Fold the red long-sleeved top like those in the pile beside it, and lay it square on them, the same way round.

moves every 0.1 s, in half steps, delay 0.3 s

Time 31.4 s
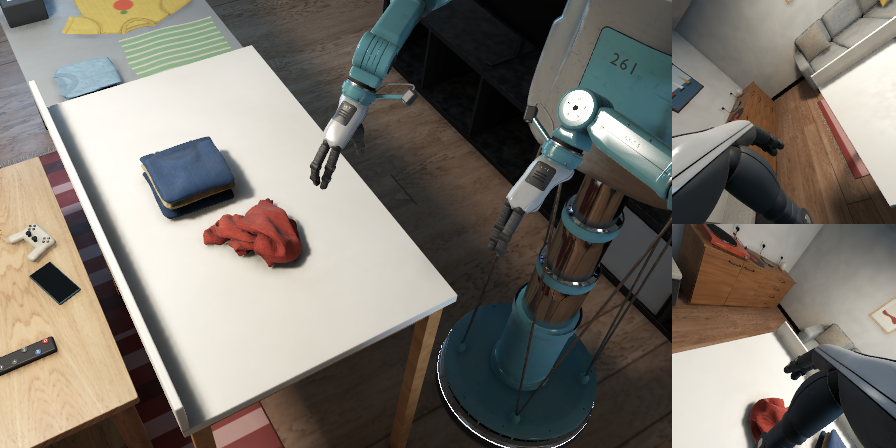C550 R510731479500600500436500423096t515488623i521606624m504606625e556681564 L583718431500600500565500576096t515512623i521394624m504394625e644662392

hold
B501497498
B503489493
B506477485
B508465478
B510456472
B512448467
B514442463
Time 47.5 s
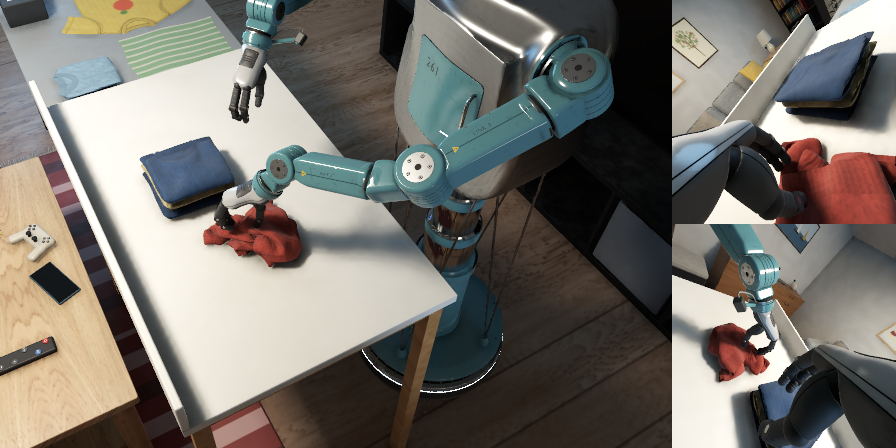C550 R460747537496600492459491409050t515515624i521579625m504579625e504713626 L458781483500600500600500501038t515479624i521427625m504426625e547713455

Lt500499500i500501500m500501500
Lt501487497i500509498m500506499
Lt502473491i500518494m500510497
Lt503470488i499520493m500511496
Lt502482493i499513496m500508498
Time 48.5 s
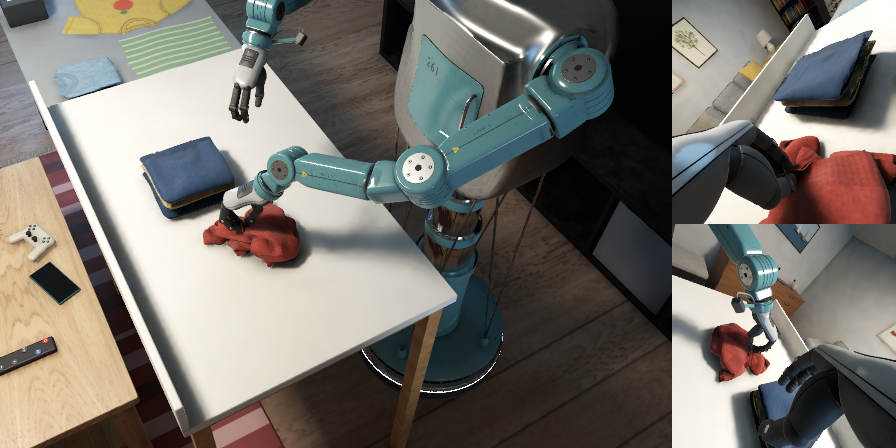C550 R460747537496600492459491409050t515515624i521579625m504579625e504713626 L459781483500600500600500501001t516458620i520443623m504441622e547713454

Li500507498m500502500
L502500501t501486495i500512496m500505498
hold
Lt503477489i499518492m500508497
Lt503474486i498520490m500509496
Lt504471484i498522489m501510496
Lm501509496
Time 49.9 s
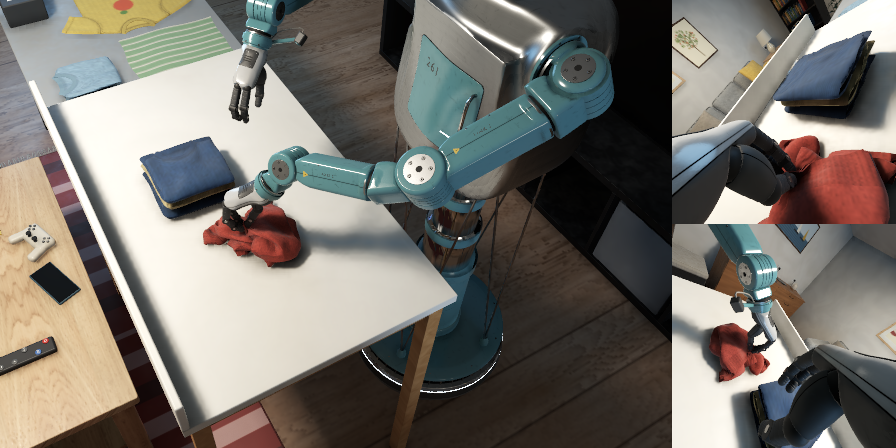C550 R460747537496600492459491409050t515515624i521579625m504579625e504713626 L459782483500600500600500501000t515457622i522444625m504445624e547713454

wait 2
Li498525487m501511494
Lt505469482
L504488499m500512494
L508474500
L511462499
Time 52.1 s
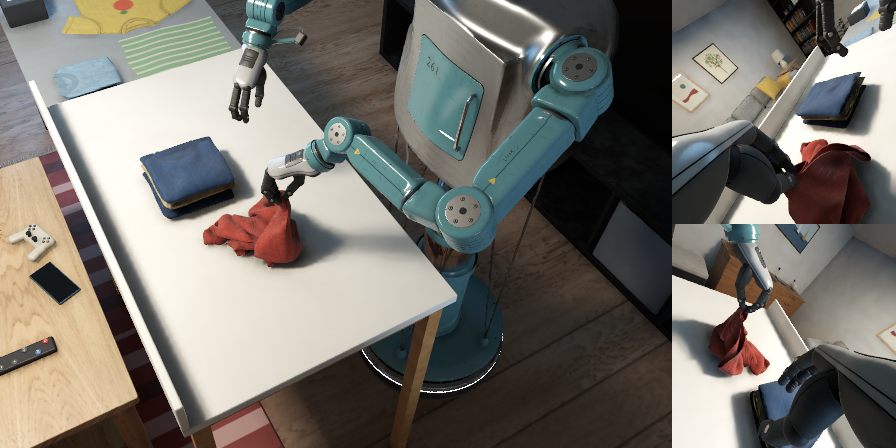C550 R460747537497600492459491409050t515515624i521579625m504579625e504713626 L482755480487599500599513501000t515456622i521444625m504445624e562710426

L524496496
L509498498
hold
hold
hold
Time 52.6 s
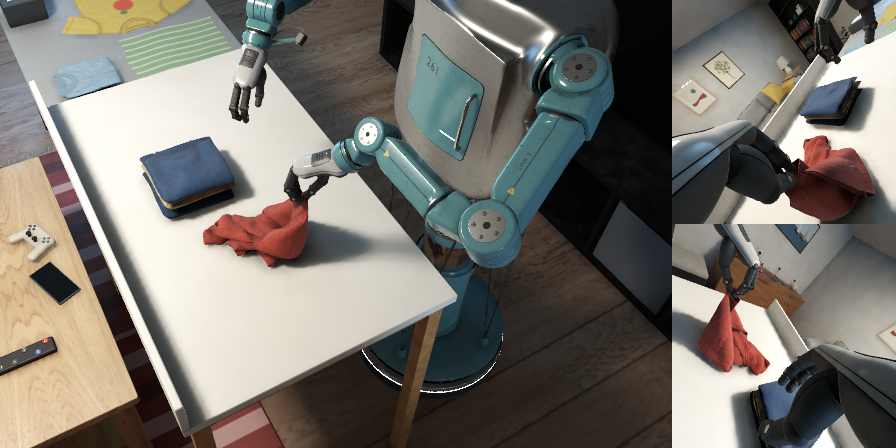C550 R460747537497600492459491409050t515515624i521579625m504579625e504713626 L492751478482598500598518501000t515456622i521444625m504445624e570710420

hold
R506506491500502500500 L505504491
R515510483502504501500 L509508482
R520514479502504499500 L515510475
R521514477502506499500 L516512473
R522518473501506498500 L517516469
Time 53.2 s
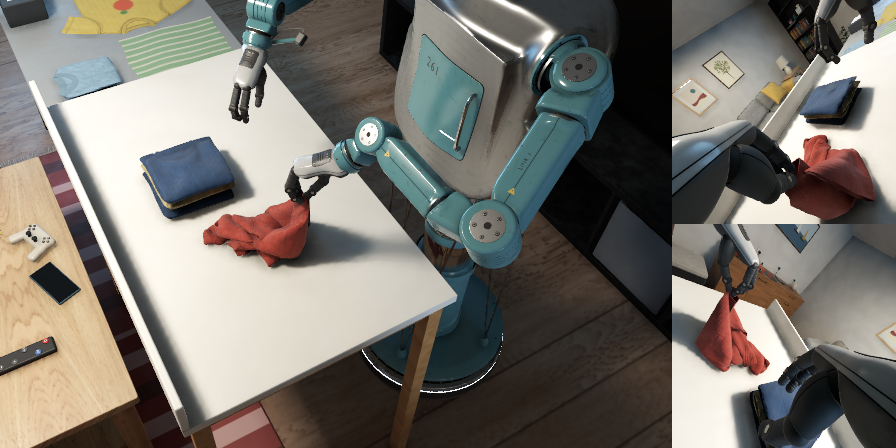C550 R460747537496600492459491409050t515515624i521579625m504579625e504714625 L492751478483598500598517501000t515456622i521444625m504445624e571710419

R524518471500506500500 L519518468
R527520468502506499500 L521520468
R530520467502508499500 L520520466
R530522465502508499500 L520524466
R530524465502508499500 L520526466
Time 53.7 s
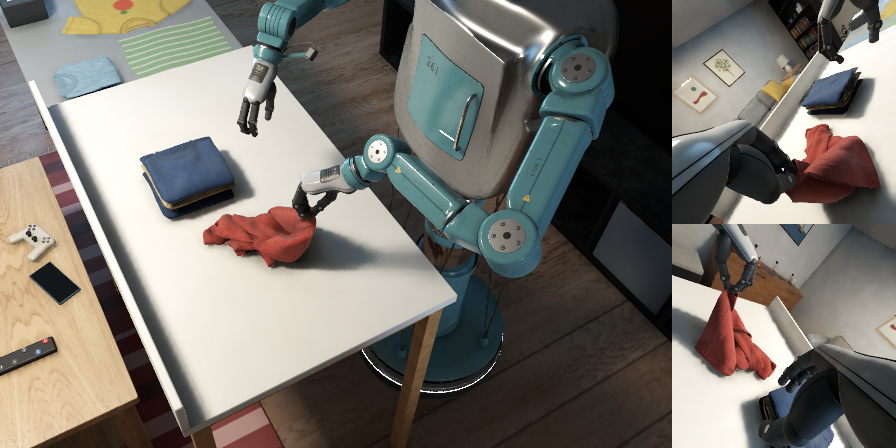C550 R466751530497600494454493411050t515515624i521579625m504579625e504720620 L497755470483599500599517501000t515456622i521444625m504445624e579710415

R531524463502508499500 L520528466500498500500e531496486
R533522463502508499500 L520530466500496500500
R533522463502508499500 L519530468500492500500
R532524465502508499500 L520532470498490499500
R530524465502506499500 L517532474500488500500
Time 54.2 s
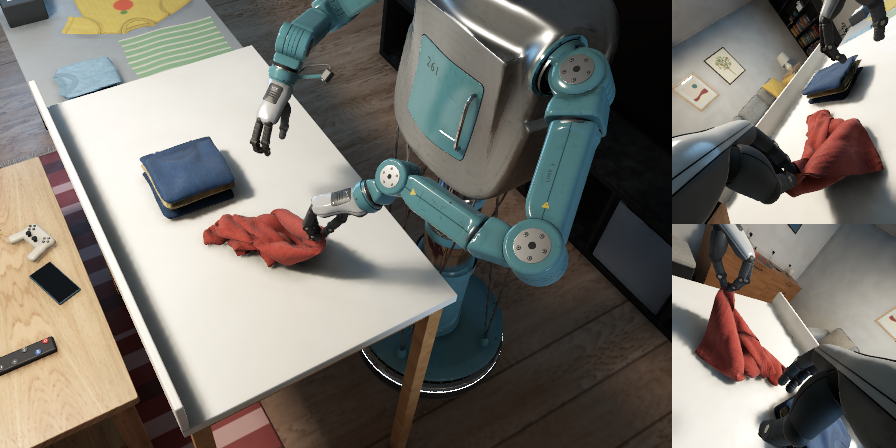C550 R474757521498600496448496415050t515515624i521579625m504579625e506729611 L502762461483599500598517501000t515456622i521444625m504445624e588710411

R530522467502506501500 L517532476500490500500
R527520468502508501500 L516532477500490500500
R527520470501508498500 L516532479498490499500
R524518471501506498500 L513530481498492499500
R521516475502504499500 L513530483500492500500
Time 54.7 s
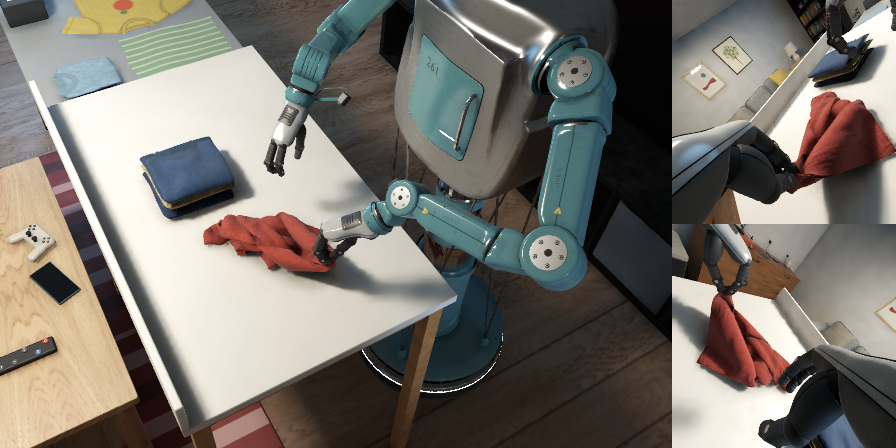C550 R482763513499600498443498418050t515515624i521579625m504579625e510737601 L507769454483599499598517509000t515456622i521445625m504445624e595713410

R518514478502504499500 L512526487500492500500
R517512482500504500500 L509522488500494500500
R509506488 L506514493
hold
R500500500
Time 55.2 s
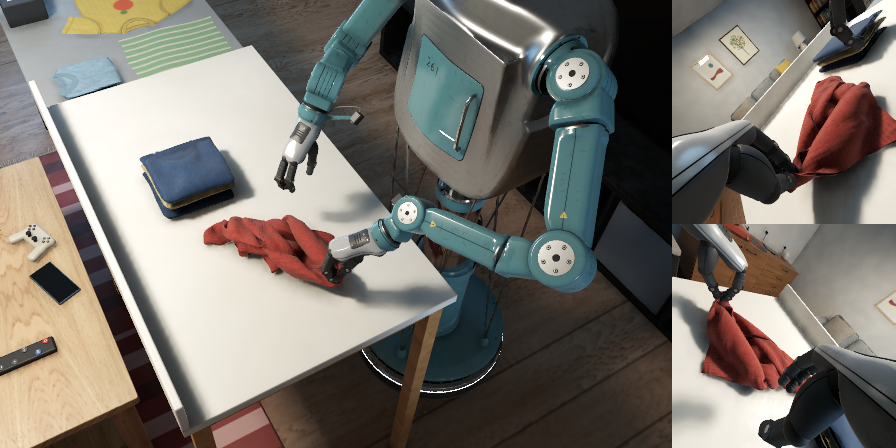C550 R489768505500600500437500422050t515515624i521579625m504579625e514742592 L511778448483599497597517517000t515456622i521445625m504445624e600716411

hold
hold
hold
R510502492500502500500i500499500
R521504483500504500500i500500501
R527506478501504498500t500504500i500497500m500499500
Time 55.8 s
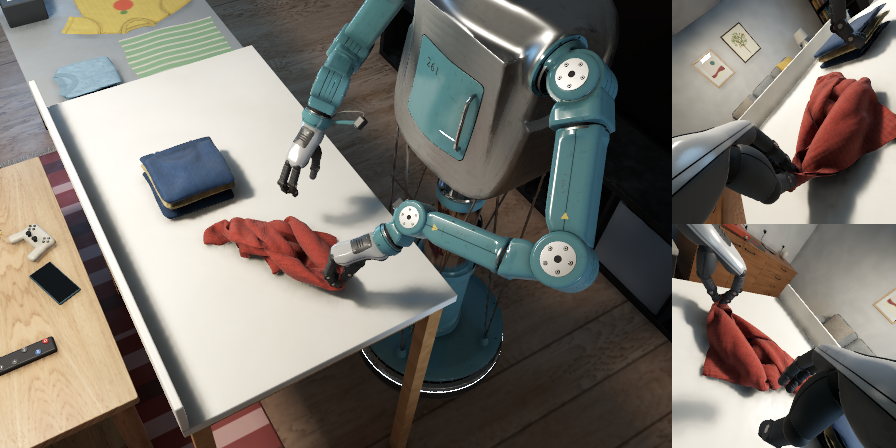C550 R490769503500600500437500423050t515515624i521579625m504579625e516742591 L512780447483599497597517518000t515456622i521445625m504445624e601717411

R529508477502504499500t500502500i500498500m500498500
R530512475500506500500t500506499i500495499
R530514473500506500500t500501500i500499500
R532518473500506500500t500503500i500498500
R530522473500506500500t500499500i500500501m500498500
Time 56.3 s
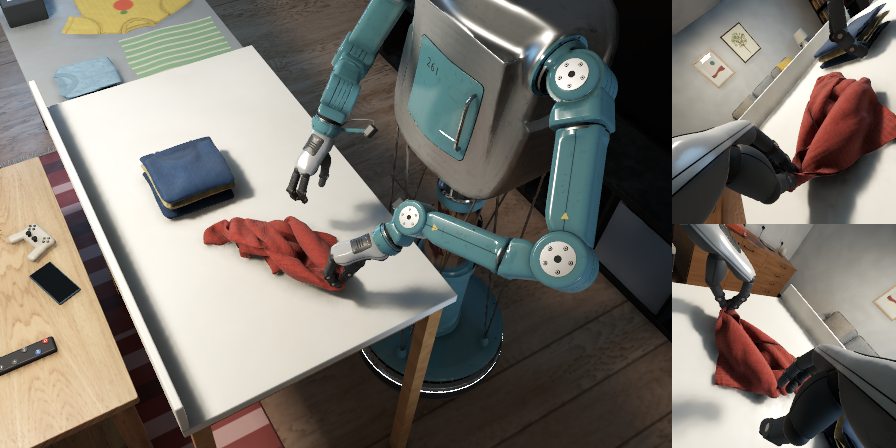C550 R496770498500600500434500425046t515517624i521577625m504578625e519745586 L512780447483599497597517518000t515456622i521445625m504445624e601717411

R526524474500508500500t500503500i500498500m500499500
R523524475500508500500t499500500i500499500m500499500
R520526479500506500500t500502500i500497499
R516528479500506500500t500499500i500501500m500498500
R511528482i500501500
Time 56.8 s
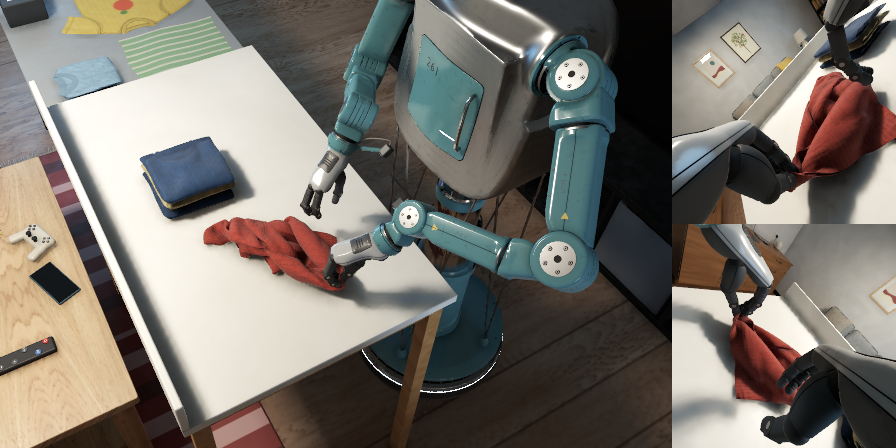C550 R504776491500600501429501429041t515519624i521575626m504576625e525747579 L512780447483599497597517518000t515456622i521445625m504445624e601717411

R510530486500502500500
R506532487
R503532488
R502528492
R502524494
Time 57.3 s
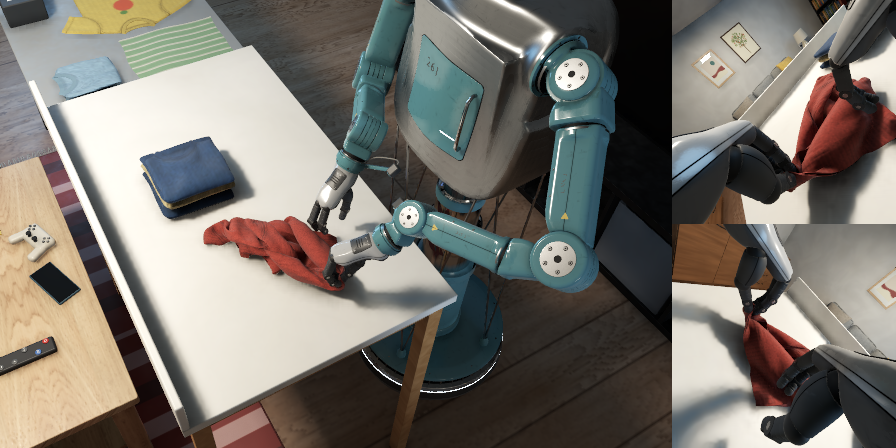C550 R507784487500600501427501432040t515519624i521575625m504574625e530749575 L512780447483599497597517518000t515456622i521445625m504445624e601717411

R499514496
hold
R500500500
hold
hold
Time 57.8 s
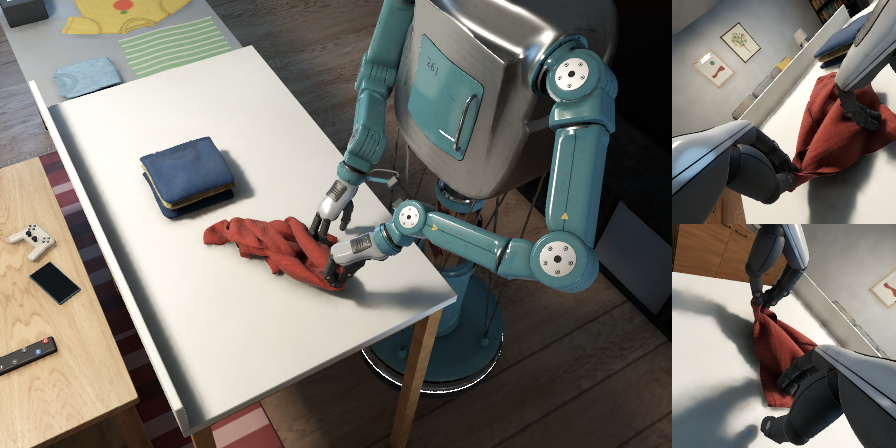C550 R508789485500600501427501432041t515519624i521575625m504574625e531749574 L512780447483599497597517518000t515456622i521445625m504445624e601717411

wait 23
Li498526487
hold
hold
Lt505468482
hold
hold
Lm501512494
hold
hold
hold
hold
hold
hold
hold
R500502500
R500506500
R500506500
R500506500
R500506500
R500506500
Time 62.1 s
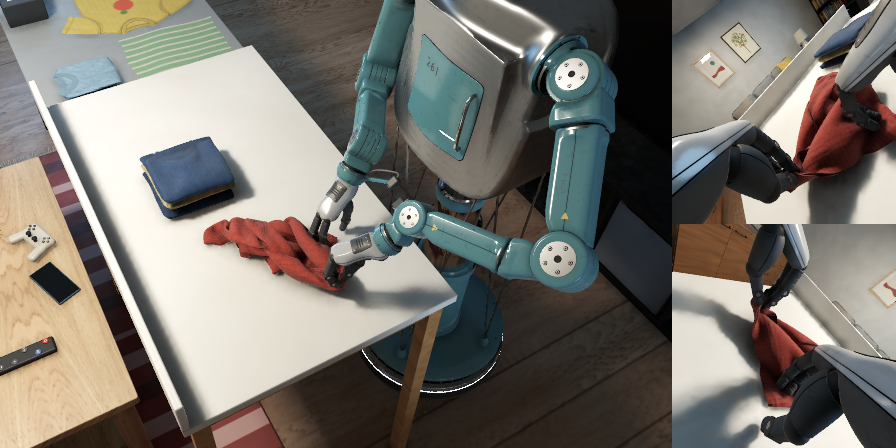C550 R508790485500600501427501432041t515519624i521575625m504574625e532749574 L512780447483599497597517518000t515456622i522445625m503446624e601717411

R499506502 Lm502512494
hold
hold
Rt500502500i500498500m500498500
Rt500504500m500499500
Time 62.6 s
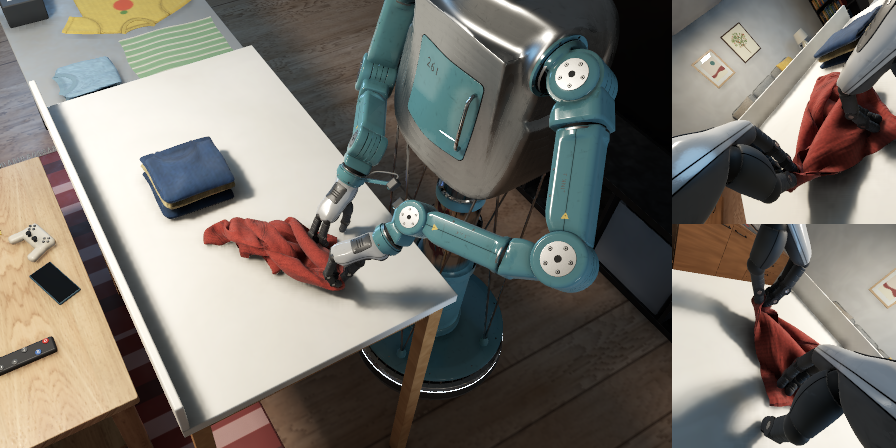C550 R507791485500600500427500432040t515519624i521574625m504574625e532749574 L512780447483599497597517518000t515456622i522445625m503446625e601717411

Rt501515497i500491498m500496499
Rt500501500i500499500m500500501
R502506501t501510498i500493499m500496500
Rt499496501i500501501m500500501
Rt500503500i500499500m500499500
Rt501512497i500492498m500496499
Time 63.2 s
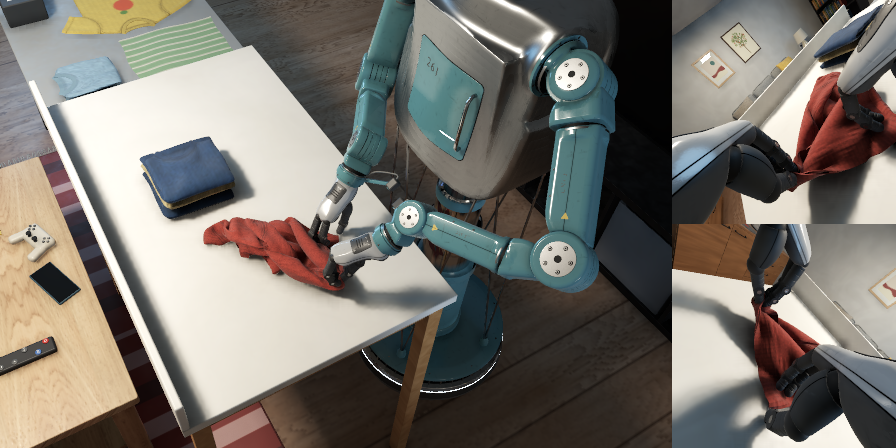C550 R507791485500600500427500432027t516528623i521569624m504571624e532749574 L512780447483599497597517518000t516456622i522445625m505445625e601717411

Rt500500501i500499501m500497501
Rt500503499i500498500m500499500
R501504502t501511497i500492499m500496500
Rt502521493i499487496m500493498
Rt502520493i499487496m500492498
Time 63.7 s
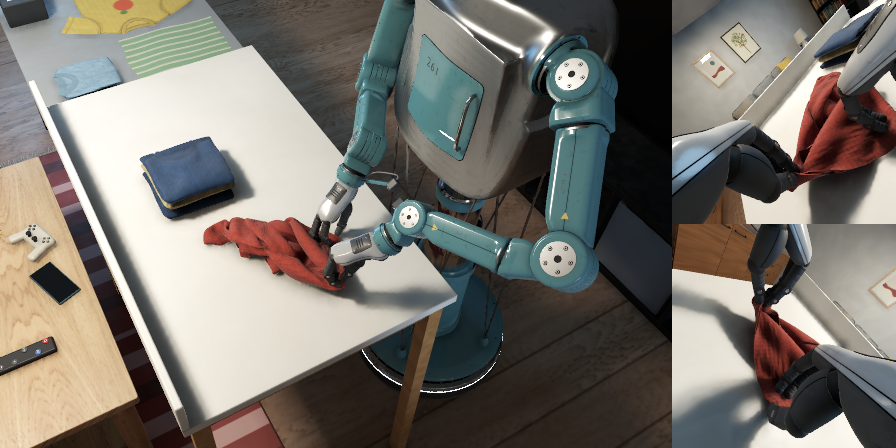C550 R507791485500600500427500432016t516534622i521564624m504567624e532749574 L512780447483599497597517518000t516456622i522445625m505445625e601717411

Rt501515494i499489496m500493498
R499504502t501509497i500492498m500497500
R499506502t500504499i500495499m500499501
Rt500500501i500497500m500501502
Rt500498501i500498500
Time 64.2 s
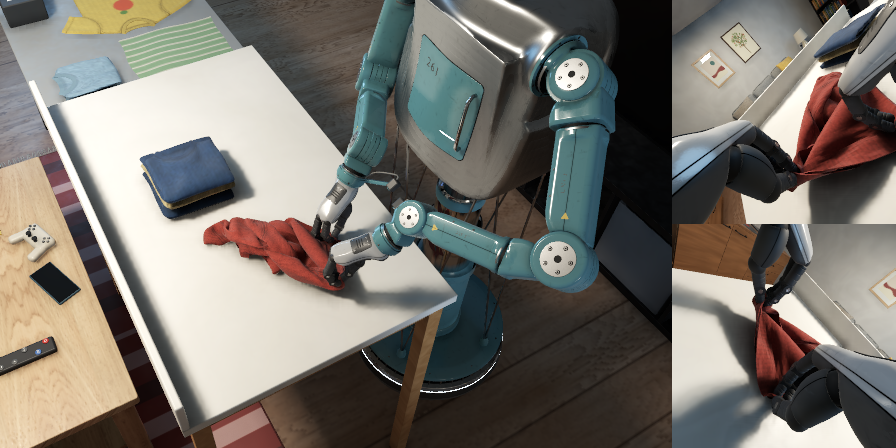C550 R508791485500600500427500432000t517544620i520558623m504560622e532749574 L512780447483599497597517518000t516456622i522445625m505445625e601717411

Rt500497501i500499500m500502501
R499506502t500496502i500501501
Rt499492503i501503502m500501502
R501504502t500497501i500503501m500502501
Rt501508498i500497499m500498500
Rt502515495i500493498m500496499
Rt501516494i500492497m500495498
Rt502523489i499485494m500493497
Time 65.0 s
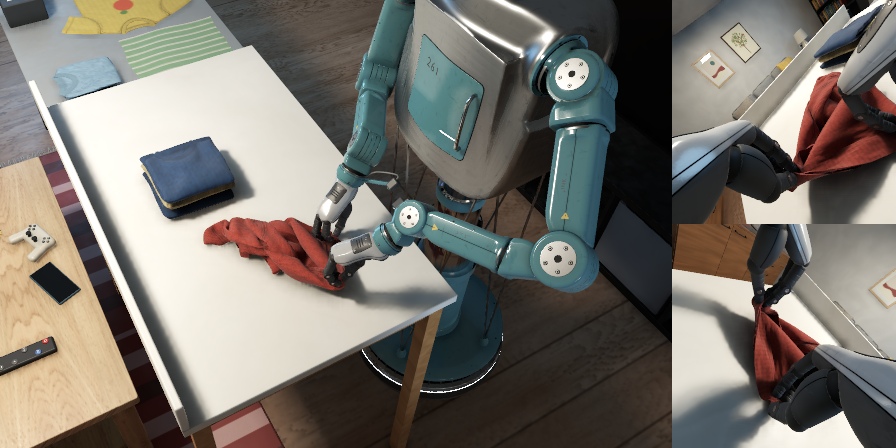C550 R507791485500600500427500432006t515537624i521557624m504559624e532749574 L512780447483599497597517518000t516456622i522445625m505446625e601717411

R502506501t503527485i499482491m500492496
Rt504528484i499480490
Ri499482491m500493497
R500504500500500500500i498482491
hold
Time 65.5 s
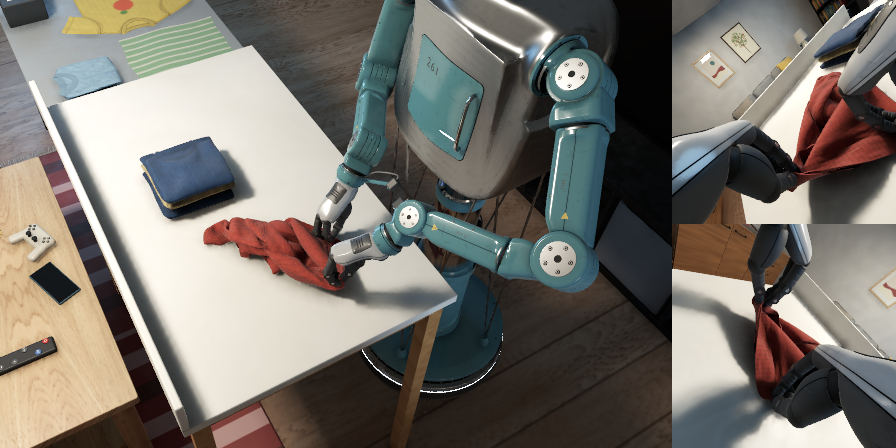C550 R508791485500600500427500432000t514549620i521554623m504553622e532749574 L512780447483599497597517518000t516456622i522445625m505446625e601717411

Ri499481491
R501504502t506522487m501493497
hold
hold
Rt507523487i500480490
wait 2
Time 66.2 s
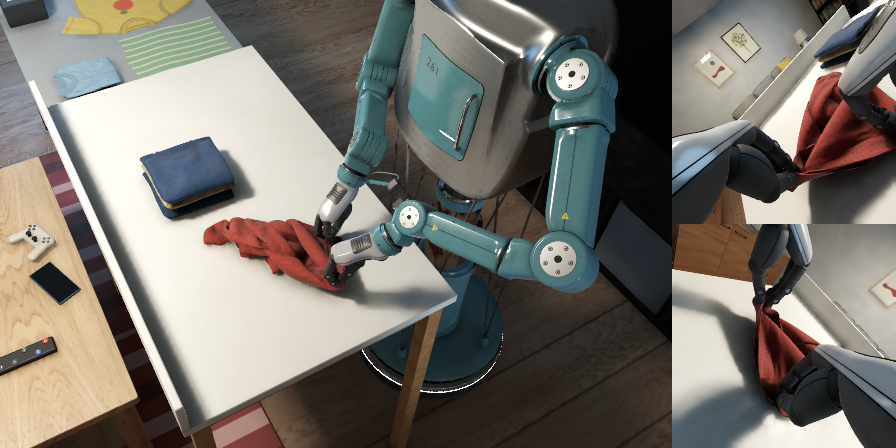C550 R508791485500600500427500432000t513551619i519554623m503552622e532749574 L512780447483599497597517518000t516456622i522445625m505446625e601717411

R498500501t506523486i498480490m501492497
R497492503
R495484505
R493478504t506523486i497481490m502492496
R491474504
R493478504t501492505i499501502m500499502
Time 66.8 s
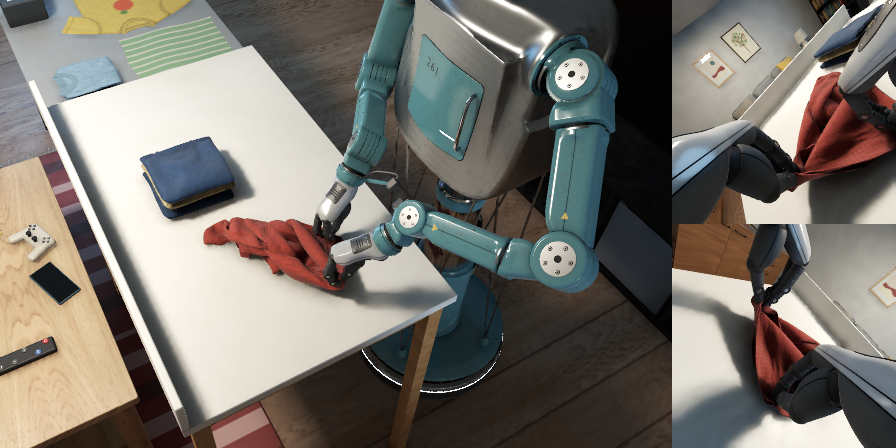C550 R507791485500600500427500432000t514552619i522552623m503552623e532749575 L512780447483599497597517518000t516456622i522445625m505446625e601717411

hold
Rt501494504i499498501m499498502
R500500500t501499501i499496499m500499500
Rt503514494i498486494m501494497
hold
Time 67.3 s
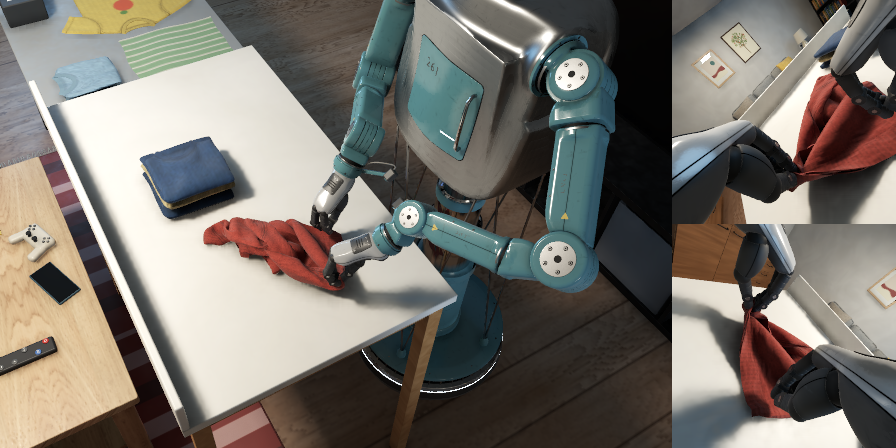C550 R506786486500600500427500432000t514549622i522555626m504552625e530749575 L512780447483599497597517518000t516456622i522445625m505446625e601717411

R499498498500502500500t502503497i499493497m500500498
R497498497500504500500t501491501i500501500m500504500
R497498495500506500500t500482502i501508501m499510501
R499498496500506500500t500486502i500505500m499506501
R499498498500504500500t500486501i500509500m500509500
R497498497500504500500t500495500i500503500m500503500
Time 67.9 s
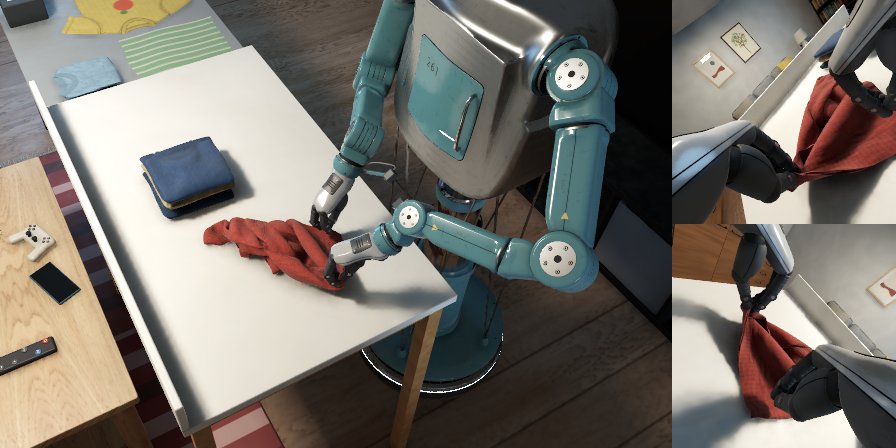C550 R505785486500600500426500433000t514548622i522554626m504552625e530749574 L512780447483599497597517518000t516456622i522445625m505446625e601717411

R497500497500506500500t501493500i500507500m501507500
R499500498i500504500
R499500496500504500500t501493501i499506500m500507500
R497498495500504500500t501497501i499503500m500504500
R497498497500506500500t500495501i499505500m500505500
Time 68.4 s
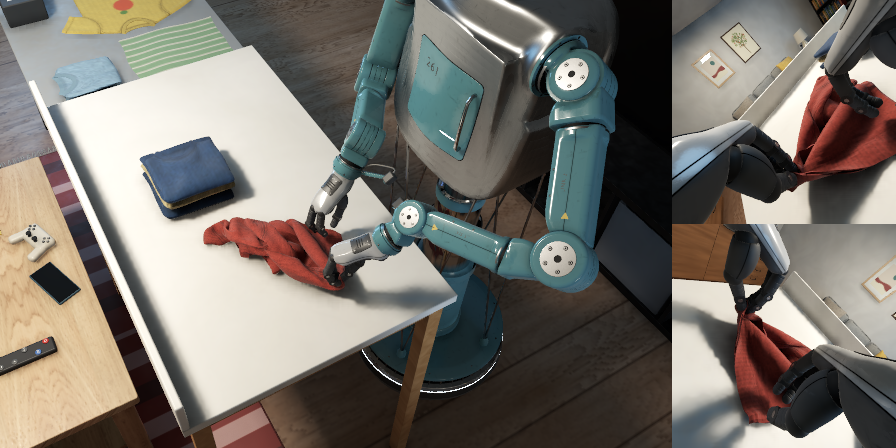C550 R505785485500600500422500437017t514531623i522563626m503562626e531749572 L512780447483599497597517518000t516456622i522445625m505446625e601717411

R499500498500506500500
R499502498500504500500t500494500i500505500m500505500
R499502498499504502500
R497504497
R499508498500500500500t500499500
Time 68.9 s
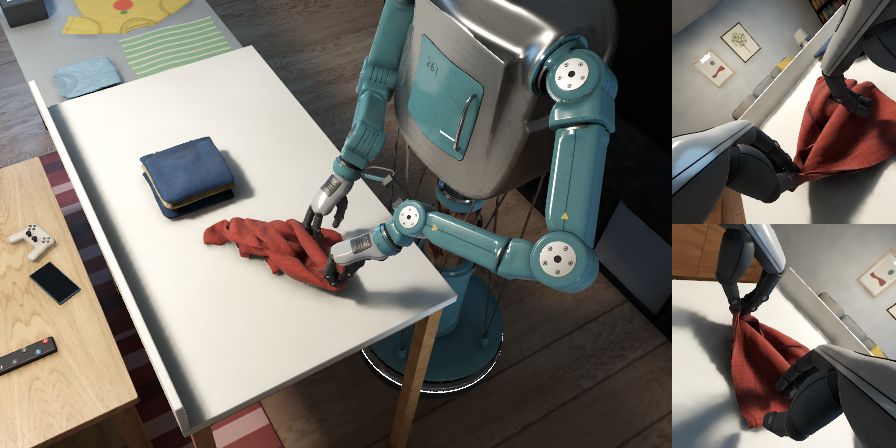C550 R504785484500600500420500440031t515524625i521570626m504570625e532749571 L512780447483599497597517518000t516456622i522445625m505446625e601717411

R499512498
R499516496
R499518496
R499514498
R498508499
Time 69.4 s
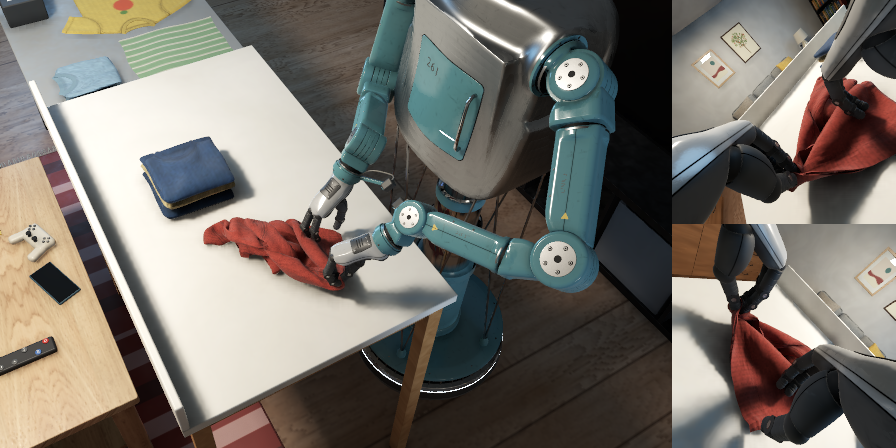C550 R504786483500600500419500442039t515519624i521574626m504574626e533749570 L512780447483599497597517518000t516456622i522445625m505446625e601717411

hold
hold
hold
R500502500
R500504500
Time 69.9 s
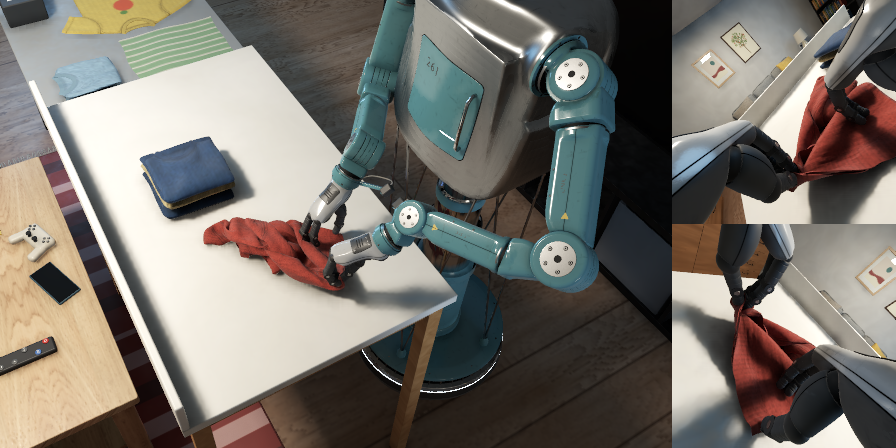C550 R503789483500600500419500442039t515519624i521574626m504574625e533749570 L512780447483599497597517518000t516456622i522445625m505446625e601717411

R500506500
R500506500
R500506500m501501500
Ri500501499
R502506501
hold
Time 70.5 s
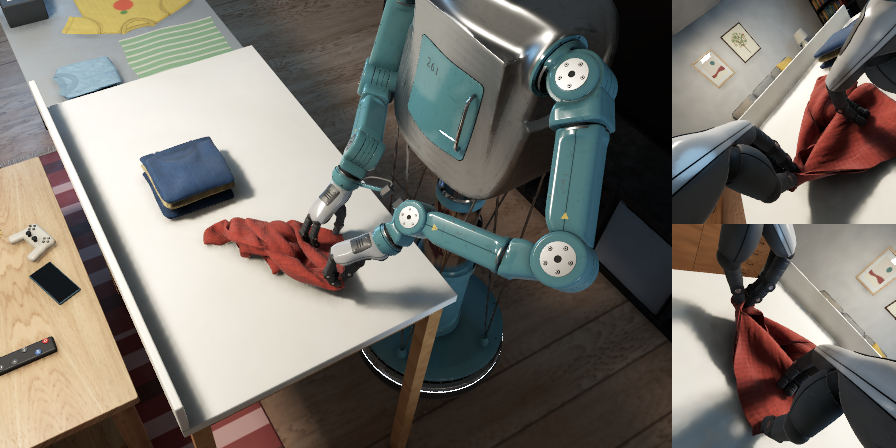C550 R503790483500600500419500442039t515519624i521574626m504574625e533749570 L512780447483599497597517518000t516456622i522445625m505446625e601717411

hold
Rt500502500m500499500
R500506500t500504499
Rt501511498i500495499m500497499
Rt501517496i500490498m500495499
Rt502518496i500488498m500494499
Rt502518495i500488498m500493499
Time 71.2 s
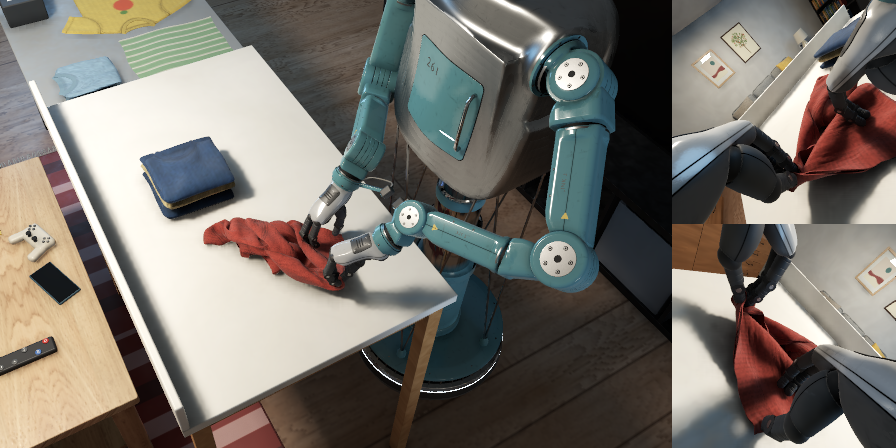C550 R503791483499600500419499442038t515521624i521574625m504573625e533749570 L512780447483599497597517518000t516456622i522445625m505446625e601717411

R502504501t501509498i500493499
Rt499500501i500499501m500497501
R500504500t499493503i500503502
Rt499492503
R499506502
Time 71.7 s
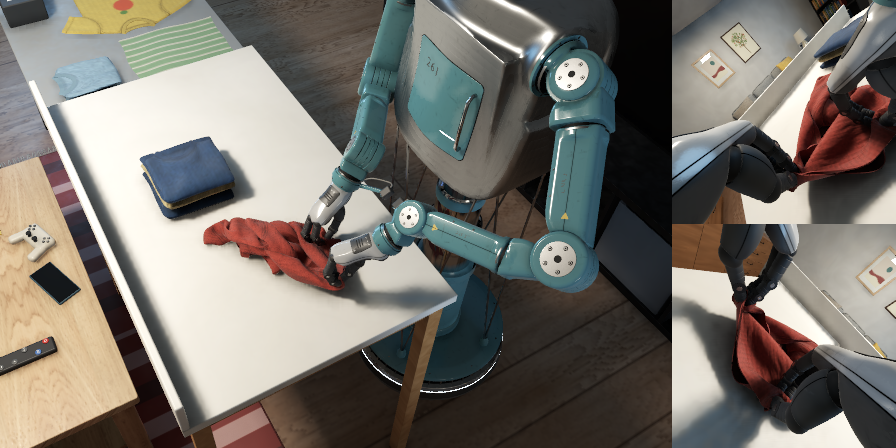C550 R503791483500600500419500442004t517543619i521560622m504565623e533749570 L512780447483599497597517518000t516456622i522445625m505446625e601717411

Rt499495502i500503501m500500501
hold
Rt499496501i500504501m500501501
Rt499492501i500506501m500504501
Rt499490501i500507501m500506501
Rt500490501
Rt500491501i500506501m500506501
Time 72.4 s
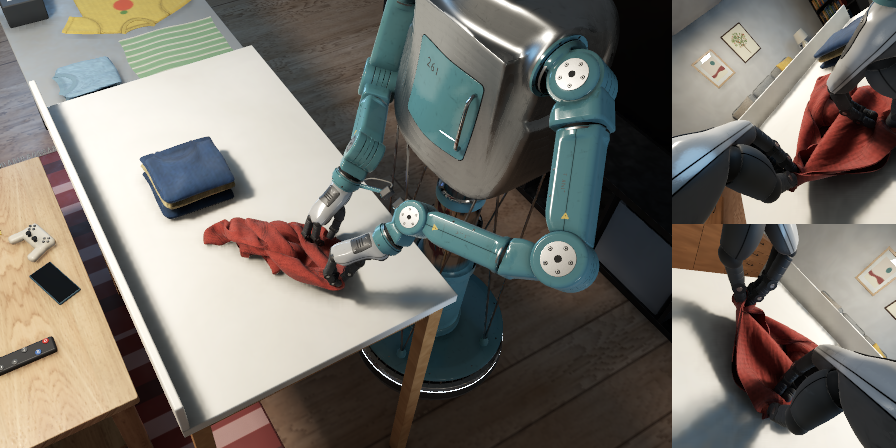C550 R503791483499600500419499442012t516535623i521562624m504563624e533749570 L512780447483599497597517518000t516456622i522445625m505446625e601717411

R499506502t500494502i500503502m500503502
Ri500504501m500503501
Rt500506499i500498499m500499500
R499506502t501514497i500493498m500496499
Rt501515496i500491498m500495499
